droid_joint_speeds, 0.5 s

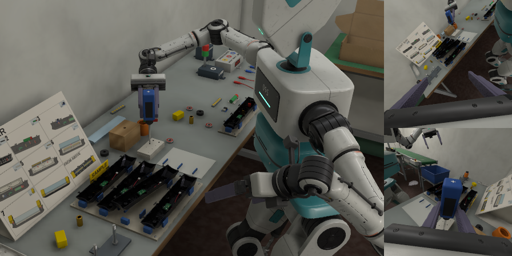R joints 97 73 -113 83 -19 69 -98, 471 -277 157, 10 89 -45, 99 -11 0, 42. L joints -21 68 62 112 119 -97 117, 350 381 288, 41 -62 -67, -91 -24 -34, 128. Torso joints 326. Base. Camera 641 1219 1009, -18 -84 -52, -98 20 3

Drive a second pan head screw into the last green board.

[0.04, 0.02, 0.02, 0.02, -0.02, 0.02, 0.06, 0.75, 0.00, 0.00, 0.00, 0.00, 0.00, 0.00, 0.00, 0.00, 0.000, 0.000, 0.000, 0.000]
